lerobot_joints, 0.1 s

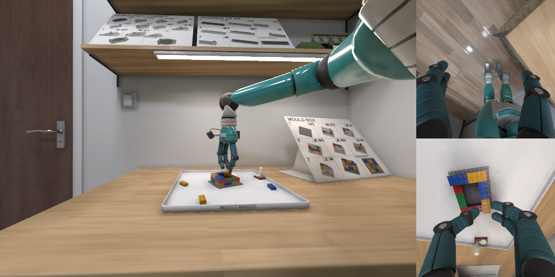R joints 87 105 -66 99 100 -78 42, 469 -489 60, 5 -3 -100, 91 -42 6, 21, tips 0 -20 145, 12 18 147, -12 18 147. L joints 138 69 -85 103 -63 95 -26, 470 156 219, 0 0 -100, 0 -100 0, 126, tips 0 75 145, 12 -74 147, -12 -74 147. Torso joints 385. Base. Head -46 0. Camera 158 -65 162, 70 -72 0, -72 -70 0
{"right_j1.pos": 86.6, "right_j2.pos": 105.0, "right_j3.pos": -65.9, "right_j4.pos": 99.3, "right_j5.pos": 100.4, "right_j6.pos": -78.5, "right_j7.pos": 42.3, "right_grip.pos": 16, "right_thumb_x.pos": 0.0, "right_thumb_y.pos": -19.5, "right_thumb_z.pos": 145.1, "right_index_x.pos": 11.5, "right_index_y.pos": 18.2, "right_index_z.pos": 146.5, "right_middle_x.pos": -11.5, "right_middle_y.pos": 18.3, "right_middle_z.pos": 146.7, "left_j1.pos": 137.6, "left_j2.pos": 69.4, "left_j3.pos": -84.5, "left_j4.pos": 103.4, "left_j5.pos": -63.3, "left_j6.pos": 95.0, "left_j7.pos": -25.9, "left_grip.pos": 100, "left_thumb_x.pos": 0.0, "left_thumb_y.pos": 75.1, "left_thumb_z.pos": 145.4, "left_index_x.pos": 11.5, "left_index_y.pos": -74.1, "left_index_z.pos": 146.5, "left_middle_x.pos": -11.5, "left_middle_y.pos": -74.1, "left_middle_z.pos": 146.5, "t1.pos": 384.8, "forward.pos": 0.0, "left.pos": 0.0, "turn_left.pos": 0.0, "pan.pos": -45.8, "tilt.pos": -0.1}

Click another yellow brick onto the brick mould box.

{"right_j1.pos": 86.3, "right_j2.pos": 106.2, "right_j3.pos": -65.7, "right_j4.pos": 101.4, "right_j5.pos": 99.6, "right_j6.pos": -77.1, "right_j7.pos": 46.4, "right_grip.pos": 16, "right_thumb_x.pos": 0.0, "right_thumb_y.pos": -19.6, "right_thumb_z.pos": 145.1, "right_index_x.pos": 11.5, "right_index_y.pos": 18.4, "right_index_z.pos": 146.5, "right_middle_x.pos": -11.5, "right_middle_y.pos": 18.4, "right_middle_z.pos": 146.7, "left_j1.pos": 137.6, "left_j2.pos": 69.4, "left_j3.pos": -84.5, "left_j4.pos": 103.3, "left_j5.pos": -63.3, "left_j6.pos": 95.0, "left_j7.pos": -25.9, "left_grip.pos": 100, "left_thumb_x.pos": 0.0, "left_thumb_y.pos": 75.1, "left_thumb_z.pos": 145.4, "left_index_x.pos": 11.5, "left_index_y.pos": -74.1, "left_index_z.pos": 146.5, "left_middle_x.pos": -11.5, "left_middle_y.pos": -74.1, "left_middle_z.pos": 146.5, "t1.pos": 384.8, "forward.pos": 0.0, "left.pos": 0.1, "turn_left.pos": 0.0, "pan.pos": -45.7, "tilt.pos": -0.1}
